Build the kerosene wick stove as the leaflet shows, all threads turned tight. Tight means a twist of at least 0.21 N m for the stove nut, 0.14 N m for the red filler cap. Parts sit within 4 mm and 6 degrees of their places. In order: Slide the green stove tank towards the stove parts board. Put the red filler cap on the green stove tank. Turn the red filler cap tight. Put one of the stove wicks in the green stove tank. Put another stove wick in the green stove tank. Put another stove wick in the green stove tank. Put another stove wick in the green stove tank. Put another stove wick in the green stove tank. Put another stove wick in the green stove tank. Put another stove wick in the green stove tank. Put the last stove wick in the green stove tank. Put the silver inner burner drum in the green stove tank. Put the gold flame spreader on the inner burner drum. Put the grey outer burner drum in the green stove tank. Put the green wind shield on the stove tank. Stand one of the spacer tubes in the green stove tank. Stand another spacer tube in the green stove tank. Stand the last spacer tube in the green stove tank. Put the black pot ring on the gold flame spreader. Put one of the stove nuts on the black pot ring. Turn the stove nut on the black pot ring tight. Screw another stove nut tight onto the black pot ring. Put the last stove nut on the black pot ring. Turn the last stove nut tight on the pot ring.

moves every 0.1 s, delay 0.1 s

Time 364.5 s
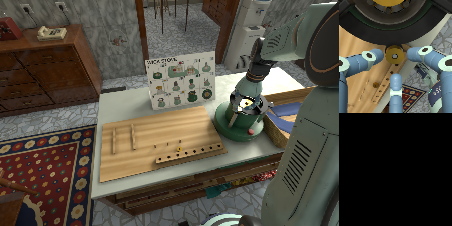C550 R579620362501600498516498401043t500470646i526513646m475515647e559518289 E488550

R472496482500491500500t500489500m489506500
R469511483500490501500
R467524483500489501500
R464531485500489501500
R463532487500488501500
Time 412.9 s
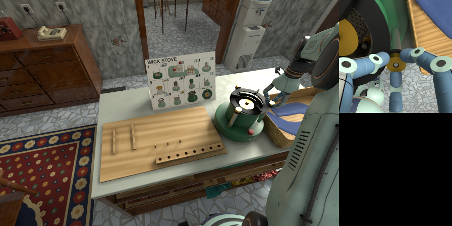C550 R623625373500600498580499440021t500482645i518504646m484511646e581534304 E488550

R500500500500500500500i481503493m511486492
Ri480504493m509484493
hold
R500500499
Ri481504493m510485492
hold
R500500499500505500500t500516492i472500486m519480485
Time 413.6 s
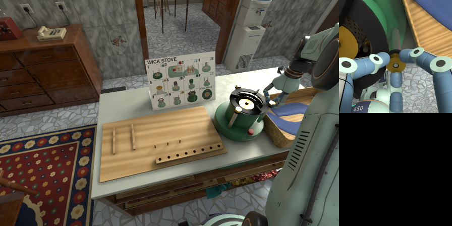C550 R623625373500600498577499436020t500483645i517505646m484511646e581534304 E488550

R500500499500513500500t500520489i468497482m523477481
R500500499500519500500i467498481m524477480
R500500498500520500500m524476480
R499499498500517500500i467499482m523476480
R500500499500500500500i467500482
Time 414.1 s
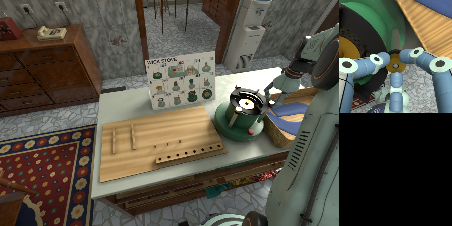C550 R623626373499600498558499418019t500483645i517504645m484511646e581534304 E488550

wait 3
Ri467501482m523476480
Rt501518490i468499483m524478481
Rt500509496i484499493m512489493
Rt500499500i500499500m500500501
Rt500498500i502501500m498501500
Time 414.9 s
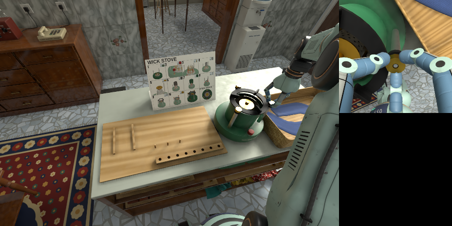C550 R623626373499600498561499420020t500483645i516505646m483511646e581534305 E488550

Rt500496500i503503500m496502500
R500500500
Rm498501500
hold
Rt500499500i502502500
R500495500t500498500i502503500m499500500
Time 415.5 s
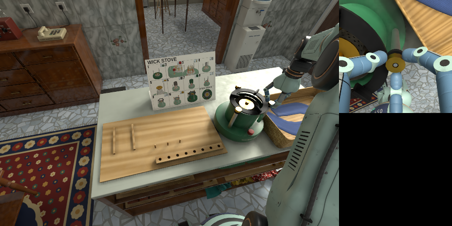C550 R623625373499600498560499420028t500478645i520507646m480513646e581534305 E488550

R500486500t500497501i502504501
R498476496
R495469491i500503501
R489465482
R484465472501500500500t500499500
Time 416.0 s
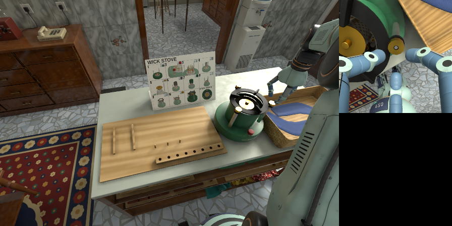C550 R620612369499600499560499420033t500476646i522512647m479513646e577527298 E488550

R482467467501500499500
R482470467
R486477475500500500500
R491485483
R495492491
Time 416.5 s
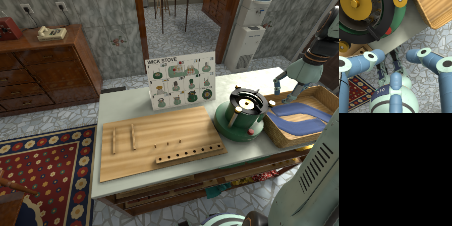C550 R613599355500600501560500420034t500475646i521513647m479513646e569516284 E488550

hold
hold
hold
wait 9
R500501500
hold
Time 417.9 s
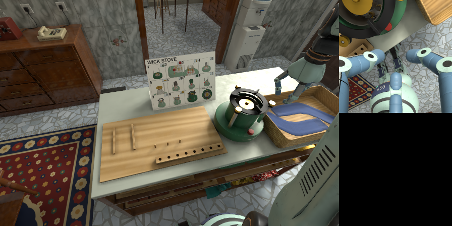C550 R612597354500600500560500420034t500475646i521513647m479513646e567515282 E488550

R500500500
hold
hold
hold
hold
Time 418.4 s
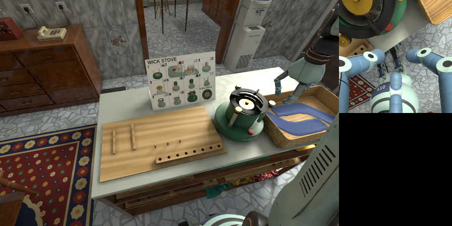C550 R612598354500600500560500420034t500475646i521513647m479513646e567515282 E488550

hold
hold
hold
hold
hold
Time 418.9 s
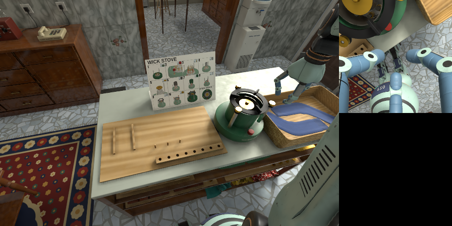C550 R612598354500600500560500420034t500475646i521513647m479513646e567515282 E488550

done
